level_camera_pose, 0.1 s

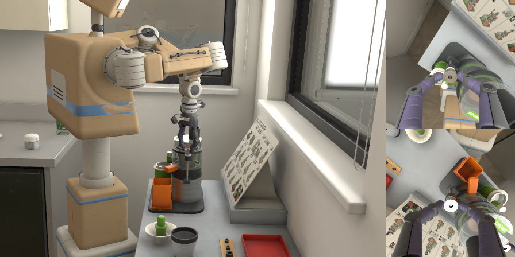R -2 508 1608, 0 100 0, -66 0 75, 26, tips 0 -21 146, 0 22 147. L -5 508 1806, -1 100 0, 66 0 -75, 26, tips 0 21 146, 0 -22 147. Base. Camera 1525, 1 26 97, 100 -4 0
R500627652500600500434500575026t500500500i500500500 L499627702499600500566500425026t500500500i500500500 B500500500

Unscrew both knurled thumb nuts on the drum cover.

R500627652500600500435500576010t500505498i500489497 L499627701500600500564500423009t500492497i500513496
